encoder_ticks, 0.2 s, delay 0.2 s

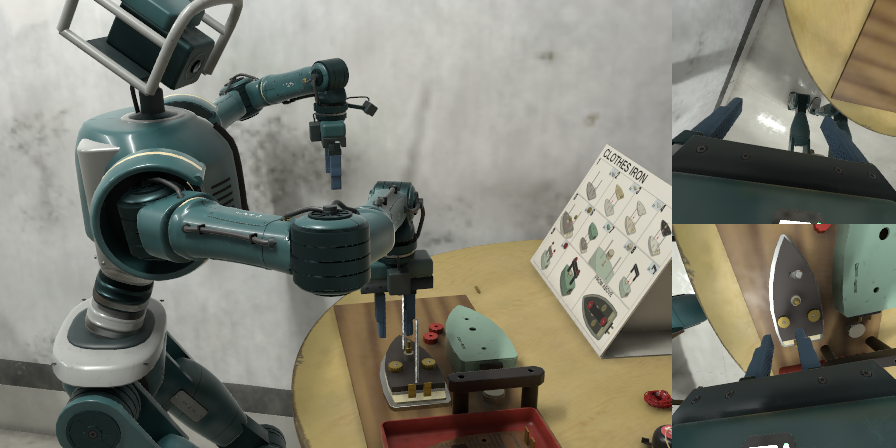R joints 98 49 -102 120 91 -82 -20, 387 -175 894, 0 0 -100, 100 1 0, 31. L joints 97 73 -77 126 -77 105 -126, 341 297 1009, 0 1 -100, 0 -100 -1, 110. Torso joints 343. Base. Camera 203 -1235 1467, 9 93 -35, 99 -10 -4
3158,2602,888,3411,3085,1117,1822,31,3150,2879,1175,3477,1176,3244,620,110,343,0,0,2048

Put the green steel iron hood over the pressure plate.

3221,2526,922,3290,3175,1063,1773,76,3152,2878,1176,3475,1179,3247,620,110,341,0,0,2048
